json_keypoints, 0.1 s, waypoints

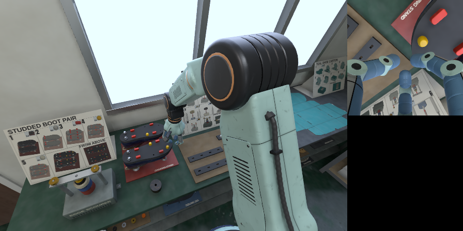R 465 23 180, 0 1 -100, 96 28 0, 17, tips 0 -17 146, 15 8 146, -14 8 146. Base. Camera 47 182 767, 69 -26 -68, -35 -94 0
{"arm": {"points": [464.8, 21.7, 299.7, 446.9, 17.3, 179.7, 482.6, 27.9, 179.8], "thumb": [0.0, -16.7, 145.7], "index": [14.7, 8.3, 146.2], "middle": [-14.0, 8.4, 145.9]}, "base": [0.0, 0.0, 0.000]}

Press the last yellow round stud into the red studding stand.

{"arm": {"points": [452.3, -91.1, 284.0, 432.5, -98.2, 164.0, 471.6, -83.4, 163.9], "thumb": [0.0, -19.0, 146.2], "index": [16.3, 9.6, 146.9], "middle": [-15.8, 9.6, 146.5]}, "base": [0.5, 0.3, 0.000]}
